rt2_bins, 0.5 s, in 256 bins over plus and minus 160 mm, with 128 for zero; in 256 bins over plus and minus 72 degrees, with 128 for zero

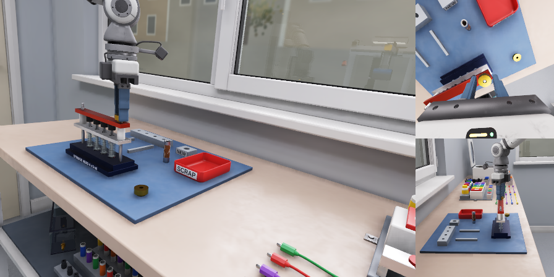R 448 -319 156, 1 -1 -100, -41 -91 0, 36. Base. Camera 68 -847 284, 78 57 -26, 61 -79 10

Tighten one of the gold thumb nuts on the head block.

0 128 128 128 128 128 220 171 128 128 128
